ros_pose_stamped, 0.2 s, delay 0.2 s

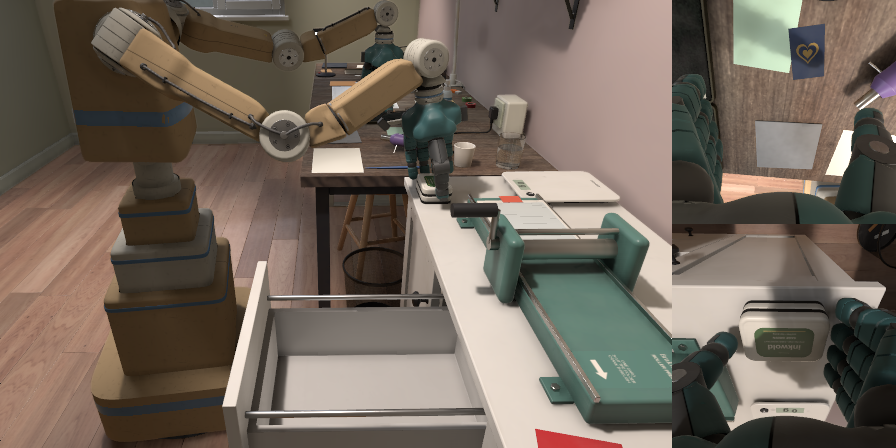R 695 -316 845, 17 -3 -99, 14 99 0, 107, tips 0 -68 180, 43 65 184, 14 65 184, -14 65 184, -43 65 184. L 713 282 883, 0 0 -100, 0 -100 0, 156, tips 0 97 180, 43 -93 183, 14 -93 183, -14 -93 183, -43 -93 183. Camera 316 -1269 1260, 13 87 -47, 99 -15 0
right_pose: {position: {x: 0.6955, y: -0.3162, z: 0.8452}, orientation: {x: 0.072, y: 0.994, z: -0.007, w: 0.085}}
right_gripper: {position: 0.1067}
right_thumb: {thumb_x: 0.0000, thumb_y: -0.0679, thumb_z: 0.1804}
right_index: {index_x: 0.0427, index_y: 0.0646, index_z: 0.1837}
right_middle: {middle_x: 0.0142, middle_y: 0.0646, middle_z: 0.1837}
right_ring: {ring_x: -0.0142, ring_y: 0.0646, ring_z: 0.1837}
right_little: {little_x: -0.0427, little_y: 0.0646, little_z: 0.1837}
left_pose: {position: {x: 0.7131, y: 0.2819, z: 0.8835}, orientation: {x: -1.000, y: 0.000, z: 0.001, w: 0.001}}
left_gripper: {position: 0.1564}
left_thumb: {thumb_x: 0.0000, thumb_y: 0.0966, thumb_z: 0.1802}
left_index: {index_x: 0.0427, index_y: -0.0934, index_z: 0.1834}
left_middle: {middle_x: 0.0142, middle_y: -0.0934, middle_z: 0.1834}
left_ring: {ring_x: -0.0142, ring_y: -0.0934, ring_z: 0.1834}
left_little: {little_x: -0.0427, little_y: -0.0934, little_z: 0.1834}

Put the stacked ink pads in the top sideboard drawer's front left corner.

right_pose: {position: {x: 0.6920, y: -0.3148, z: 0.8313}, orientation: {x: 0.072, y: 0.997, z: -0.002, w: 0.023}}
right_gripper: {position: 0.1076}
right_thumb: {thumb_x: 0.0000, thumb_y: -0.0683, thumb_z: 0.1804}
right_index: {index_x: 0.0427, index_y: 0.0649, index_z: 0.1836}
right_middle: {middle_x: 0.0142, middle_y: 0.0658, middle_z: 0.1836}
right_ring: {ring_x: -0.0142, ring_y: 0.0658, ring_z: 0.1836}
right_little: {little_x: -0.0427, little_y: 0.0649, little_z: 0.1836}
left_pose: {position: {x: 0.7134, y: 0.2817, z: 0.8834}, orientation: {x: -1.000, y: 0.000, z: 0.002, w: 0.001}}
